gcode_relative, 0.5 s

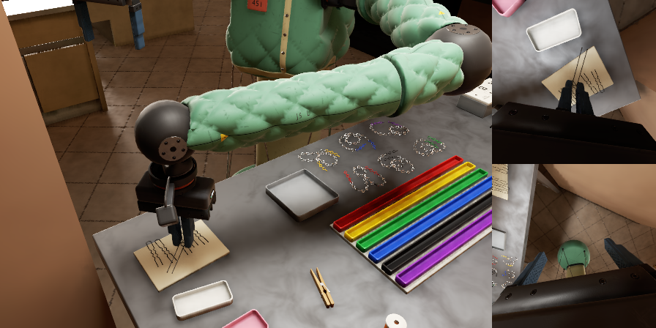R 677 -160 275, 0 0 -100, 0 -100 0, 110. L 924 108 56, 0 0 -100, 18 -98 0, 9. Camera 1319 378 566, -74 -29 -61, -37 93 0

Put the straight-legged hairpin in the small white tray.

T1 G91 G1 X0.3 Y0.2 Z-0.2
T2 G91 G1 X17.9 Y32.3 Z2.5 A-0.1 B0.3 C-20.7 S8.4
